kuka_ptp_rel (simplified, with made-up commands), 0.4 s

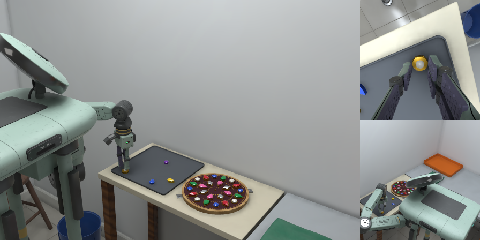R joints -65 98 69 136 69 98 135, 532 -28 46, 0 0 -100, 50 87 0, 27. Torso joints 545. Base. Camera -656 -950 913, 80 44 -41, 49 -87 2

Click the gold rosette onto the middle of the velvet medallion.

PTP_REL {A1 -0.04, A2 -0.31, A3 0.59, A4 0.27, A5 0.60, A6 -0.24, A7 -0.04}
GRIP(34.2)
